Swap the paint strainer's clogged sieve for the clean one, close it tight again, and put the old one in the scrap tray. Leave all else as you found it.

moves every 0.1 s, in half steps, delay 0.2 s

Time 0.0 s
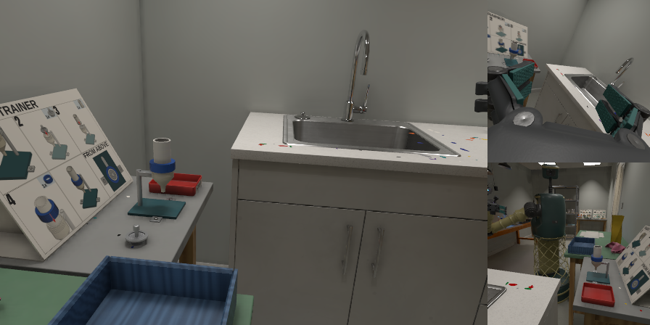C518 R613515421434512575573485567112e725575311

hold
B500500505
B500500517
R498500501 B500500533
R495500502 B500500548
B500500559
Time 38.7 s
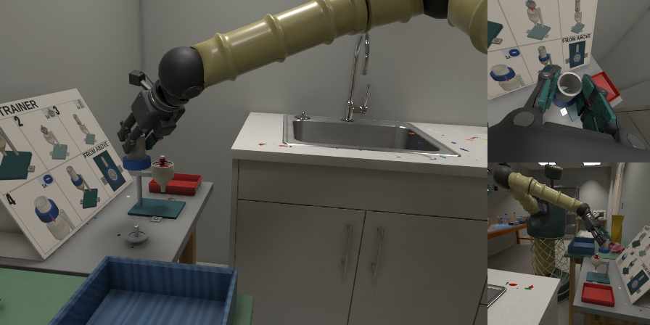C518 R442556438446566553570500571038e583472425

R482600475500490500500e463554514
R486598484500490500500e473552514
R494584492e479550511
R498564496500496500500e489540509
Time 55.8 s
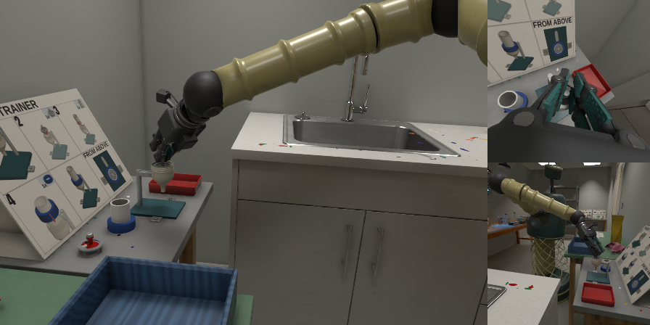C518 R454562457450566556574500567011e594479427

R500500500500500500540
R500498500500500500526
hold
hold
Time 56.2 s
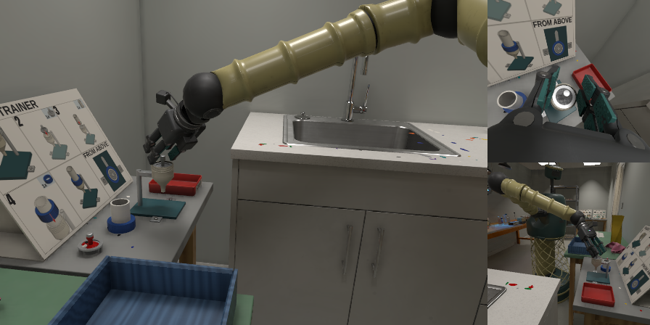C518 R454562457450566556574500567055e594479427

hold
hold
R505482491
R509468485500500500512
R504468479
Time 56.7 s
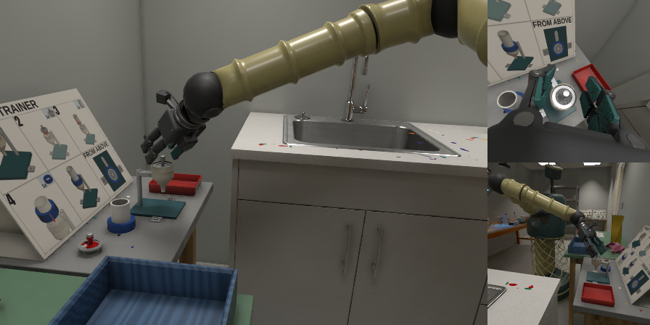C518 R454562457450566556574500567056e595478427

R493480470500498500500
R478500455500494500500e485498500
R466518443500492500500e469504503
R460536433500490500500e451510504
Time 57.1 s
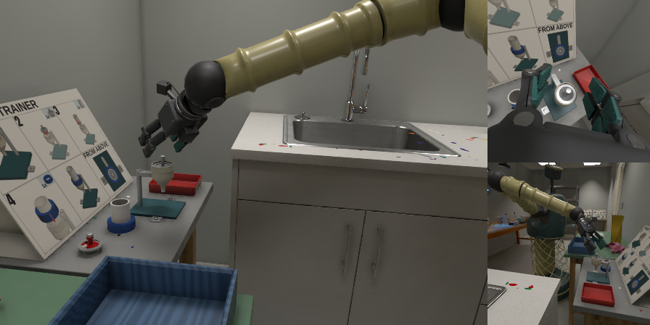C518 R454557452449566555574500568068e594476426

R457548432500490500500e445516504
R459558435500490500500e445520504
R462562443500488500500e445526504
R471554458500490500500e459524505
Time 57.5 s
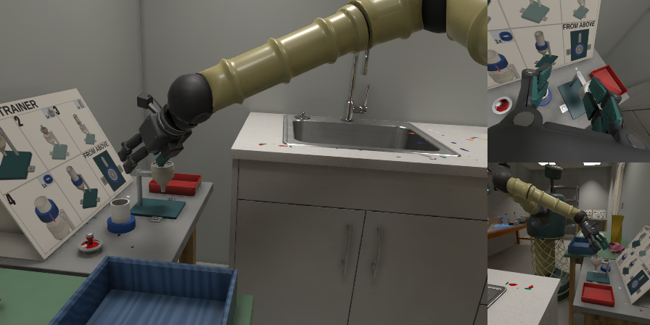C518 R445565438445566552569500573068e583479427

R482540473500494500500e471522504
R492520486e488514503
Re498504501
R499498498
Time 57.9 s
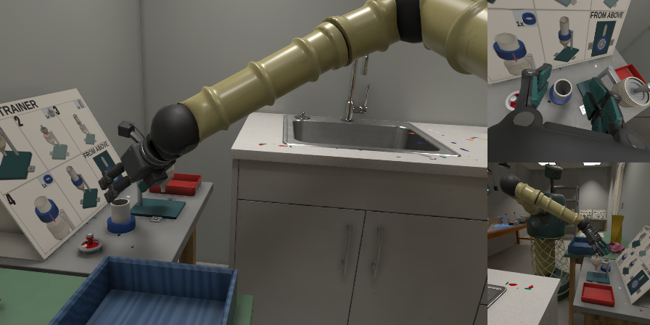C518 R439576430443566549565500576068e576483428

R499500498500498500500
hold
hold
R500498500
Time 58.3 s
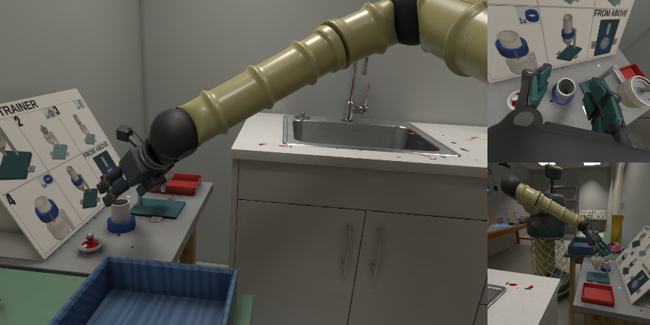C518 R439576429442566548564500577068e576483428

hold
R498502501500500500490
R493512505
R488524507
R488538507
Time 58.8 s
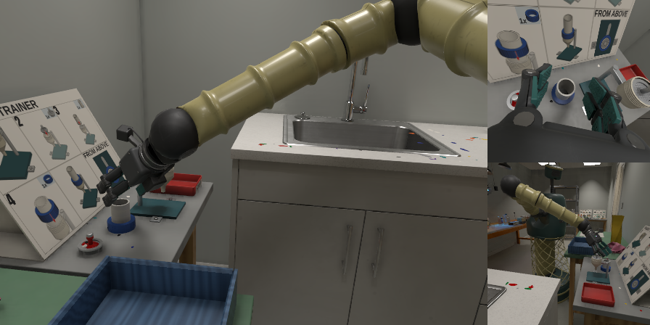C518 R439577430442566548564500577059e575483428

R493544505
R498536501
R500524500
R500510500e502514504
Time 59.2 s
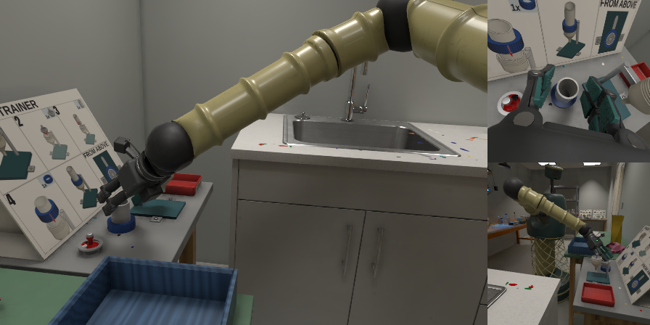C518 R437585431442566548564500577058e572488428

hold
hold
hold
R499498498500500500471
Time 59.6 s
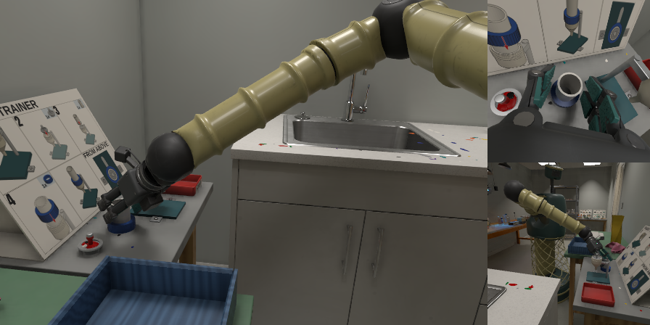C518 R437587431442566548564500577058e572489429

hold
hold
hold
hold
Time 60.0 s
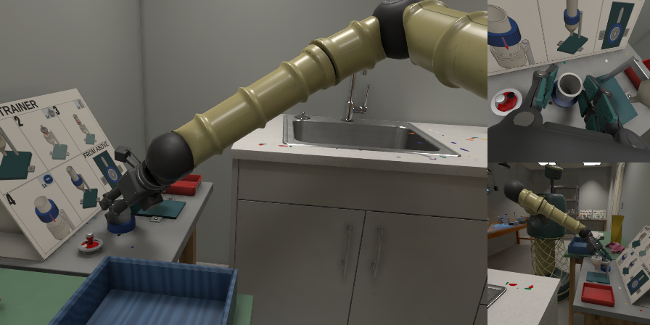C518 R437587431442566548564500577038e572489429

hold
R500496500
R500486500
R499472498
R499458498
R499462498
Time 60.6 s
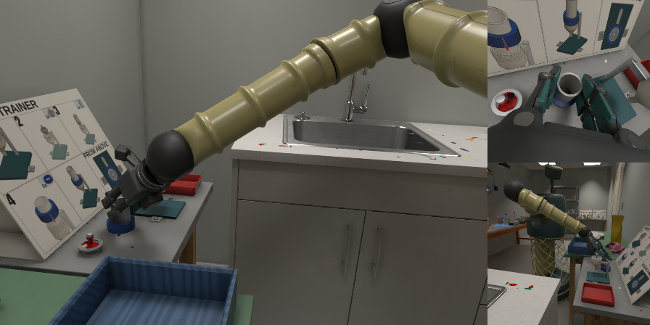C518 R437585431442566548564500577038e572487428

R499480498
hold
R500500500
hold
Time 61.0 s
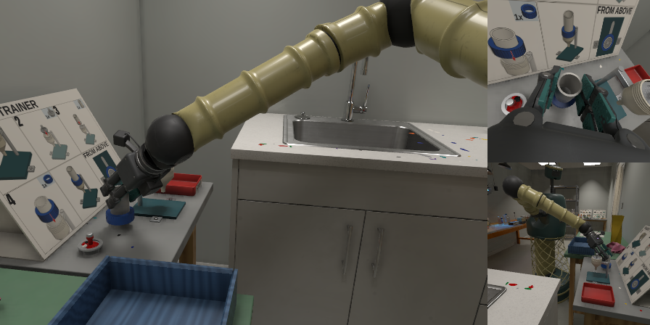C518 R437579431442566548564500577038e573484428

hold
hold
R500496500
R501478502500502500500e506496499
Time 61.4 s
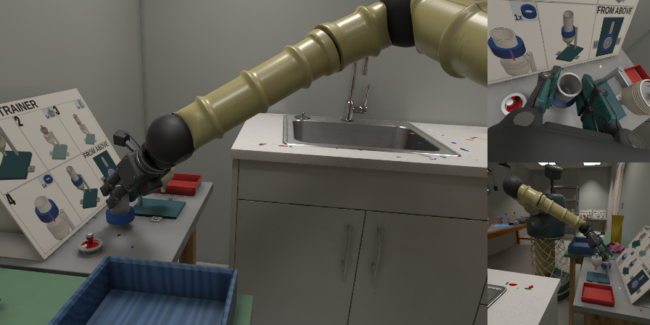C518 R437579431442566548564500577038e573484428

R504456505500504500500
R512434512500506500500
R518418521500508500500e533458490
R523412532500508500500e542460490
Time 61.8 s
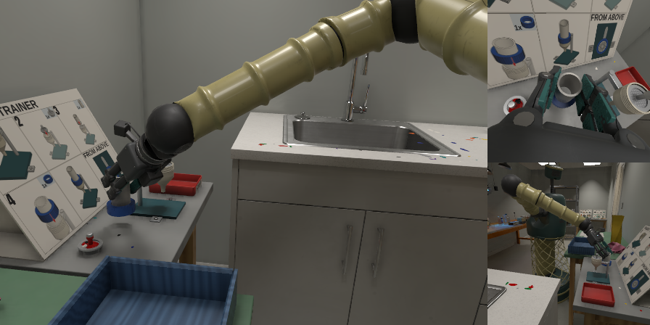C518 R438571433443566549566500575038e577480427

R528418540500508500500e548464490
R536424548500508500500e552470490
R540432552500508500500e553478492
R542444556500508500500e552486495
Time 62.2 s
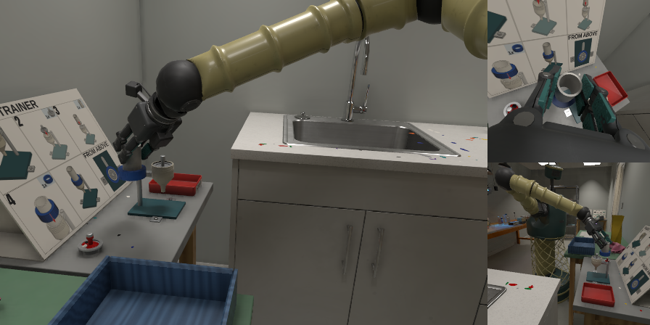C518 R444553441446566553570501571038e587472425

R541462554499508498500e547496497
R535484546502506499500e535504500
R525506533502504499500e521510504
R512526519e507516506
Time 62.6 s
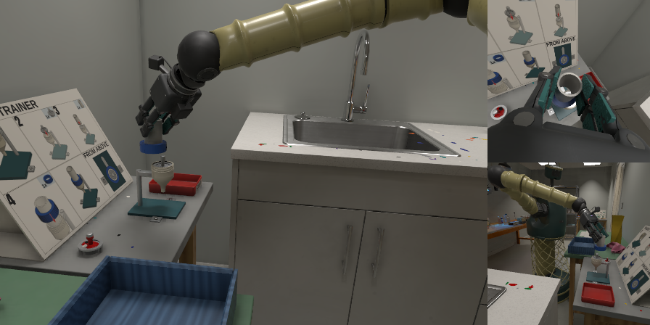C518 R453544453449566555574501568038e598471424

R503538507500502500500
R503536501
R502528499
R498514496
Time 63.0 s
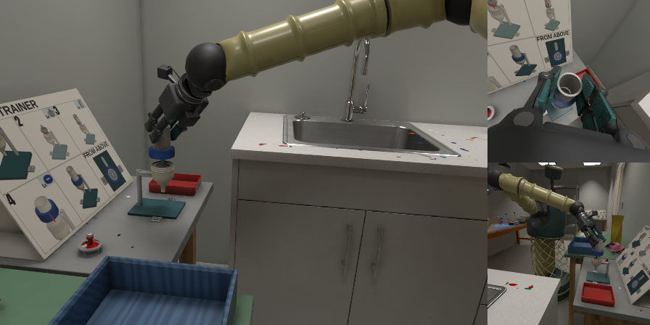C518 R455551456450566556575500567038e598474425

hold
hold
hold
hold
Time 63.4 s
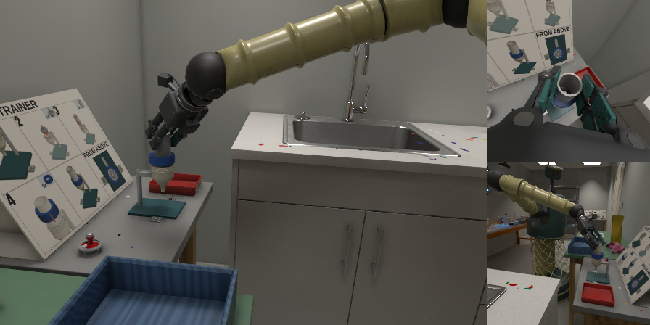C518 R455553455450566556575501567038e597474425

hold
R499506498
R499512498
R499514498
R499512498
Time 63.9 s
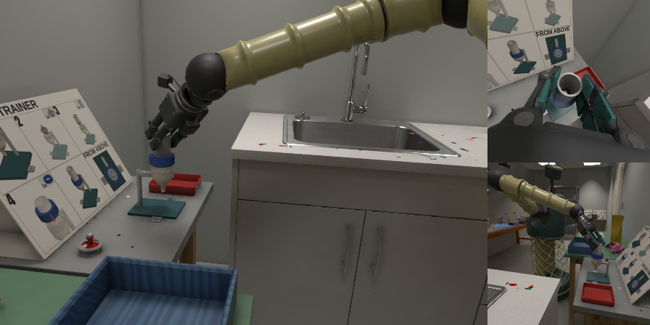C518 R455555455450566556575501567038e597475426

R501510497
R501510497
R500506500
R500502500500500500528
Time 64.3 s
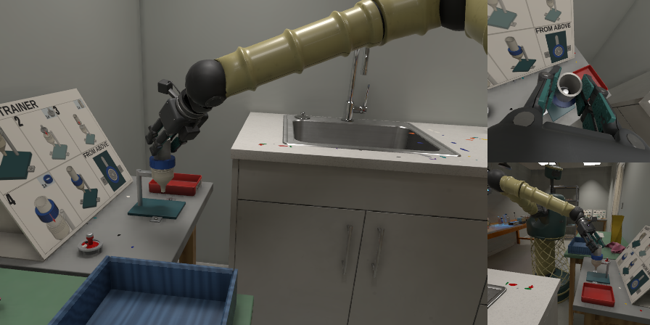C518 R455557455450566556575501567038e596476426

hold
hold
hold
hold
